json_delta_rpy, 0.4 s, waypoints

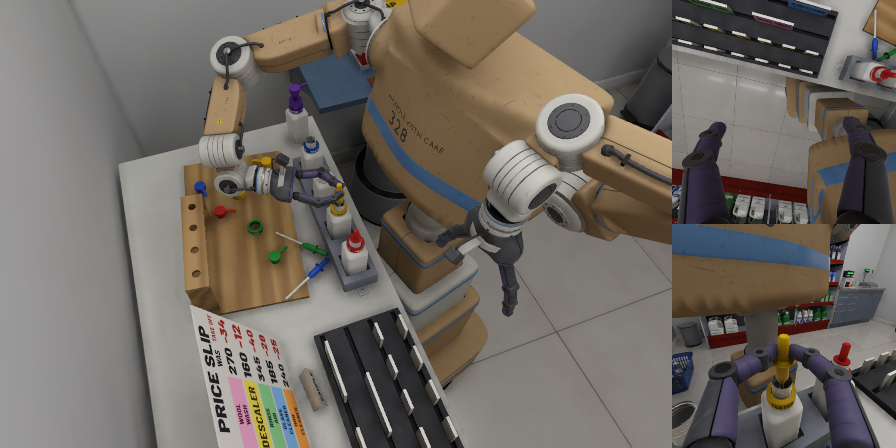R 225 -99 1040, -77 64 -9, 64 77 0, 6, tips 0 -12 145, 0 10 146. L 220 269 1206, 0 0 -100, 0 -100 0, 126, tips 0 75 146, 0 -74 147. Base. Camera 608 443 1876, -32 -46 -83, -82 57 0

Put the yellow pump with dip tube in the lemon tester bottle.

{"right": {"position": {"x": 0.3, "y": 0.2, "z": -31.7}, "rotation": {"roll": -0.2, "pitch": -0.3, "yaw": 0.0}, "grip": 0.00, "thumb": {"thumb_x": 0.0, "thumb_y": 4.0, "thumb_z": -1.0}, "index": {"index_x": 0.0, "index_y": -6.0, "index_z": -2.0}}, "left": {"position": {"x": -0.1, "y": 0.0, "z": 0.0}}, "base": {"forward": 0.2, "left": -0.1, "turn_left": 0.0}}
